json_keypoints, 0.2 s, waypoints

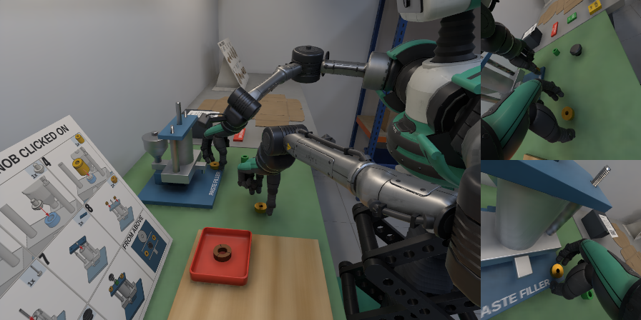R 582 -19 36, 0 -1 -100, 78 -62 0, 40, tips 15 20 124, 24 74 125, 6 75 125, -10 40 66, -22 39 59. L 424 129 36, 2 0 -100, -52 85 -1, 68, tips 15 -5 125, 24 -88 126, 6 -88 126, -10 -40 66, -21 -40 59. Base. Camera 358 685 422, 19 -87 -46, -98 -22 2
{"right": {"points": [581.5, -18.4, 155.8, 558.1, -0.5, 35.7, 605.1, -38.0, 36.0], "thumb": [14.9, 19.7, 124.3], "index": [24.0, 74.4, 125.2], "middle": [6.3, 75.2, 125.1], "ring": [-10.2, 40.3, 66.1], "little": [-21.6, 38.8, 59.4]}, "left": {"points": [422.0, 129.3, 156.1, 400.7, 166.7, 35.7, 447.0, 91.3, 36.6], "thumb": [15.1, -5.0, 124.6], "index": [23.9, -88.5, 125.6], "middle": [6.3, -88.5, 125.6], "ring": [-9.8, -40.3, 66.1], "little": [-21.4, -39.5, 59.3]}, "base": [0.0, 0.0, 0.000]}

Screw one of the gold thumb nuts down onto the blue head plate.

{"right": {"points": [582.1, -19.2, 150.2, 562.7, -4.4, 30.0, 601.7, -35.4, 30.3], "thumb": [14.9, 22.7, 124.3], "index": [24.0, 70.4, 125.2], "middle": [6.3, 71.2, 125.1], "ring": [-10.3, 40.8, 65.6], "little": [-21.2, 39.4, 58.6]}, "left": {"points": [422.0, 129.3, 156.2, 400.6, 166.9, 35.8, 447.2, 91.0, 36.7], "thumb": [15.2, -4.4, 124.6], "index": [23.8, -88.6, 125.6], "middle": [6.2, -88.7, 125.6], "ring": [-9.9, -40.1, 65.8], "little": [-21.3, -39.6, 59.3]}}
